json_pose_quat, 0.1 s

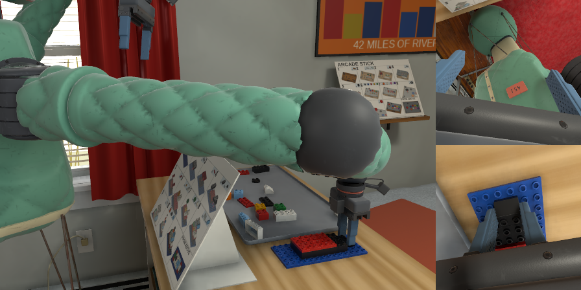R 754 -459 830, 0 0 -100, -34 -94 0, 30. L 364 -91 1310, -21 -15 -97, -72 -65 26, 110. Base. Camera -42 -1020 1336, 55 79 -27, 82 -58 -2
{"right": {"position": [0.754, -0.459, 0.830], "rotation": [0.000, 0.985, -0.171, -0.001], "gripper": 0.030}, "left": {"position": [0.364, -0.091, 1.310], "rotation": [0.112, 0.905, -0.404, -0.067], "gripper": 0.110}, "base": [0.000, 0.000, 0.000]}

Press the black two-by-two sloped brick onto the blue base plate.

{"right": {"position": [0.754, -0.459, 0.831], "rotation": [-0.001, 0.985, -0.171, -0.001], "gripper": 0.001}}
